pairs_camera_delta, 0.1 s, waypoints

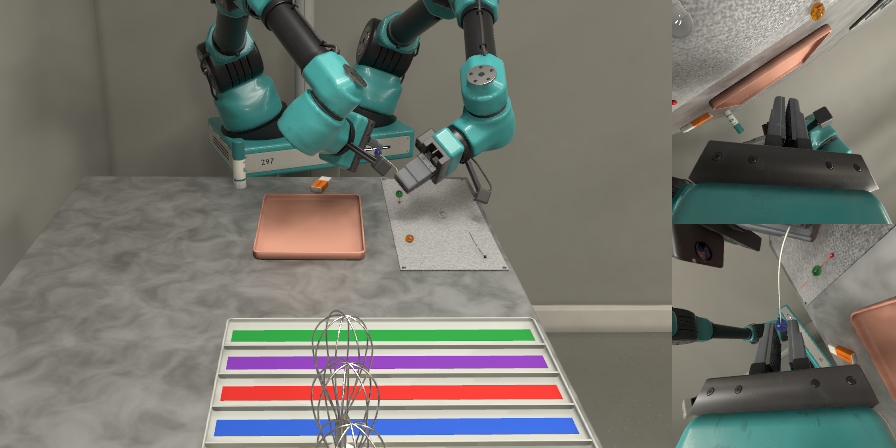R 60 -135 1425, 55 14 83, -38 92 9, 13. L 121 -76 1360, -80 57 -19, 0 -31 -95, 3. Camera 559, 1 -91 -41

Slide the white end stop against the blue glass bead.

R: position x=+0 y=+0 z=+0 grip=-12 | L: position x=-1 y=-2 z=+0 rotation rx=-0.9 ry=+0.5 rz=-0.5 grip=-3
